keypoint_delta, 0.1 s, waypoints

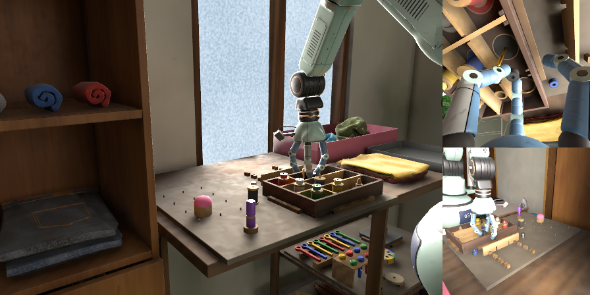R 256 305 995, 6 100 -5, 35 2 93, 42, tips 0 -19 147, 45 26 146, -14 10 148. Base. Camera 366, 0 23 97, 100 2 0

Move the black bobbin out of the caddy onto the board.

R500470500505500513495500487t500505498i500500500m504493497 B500500500
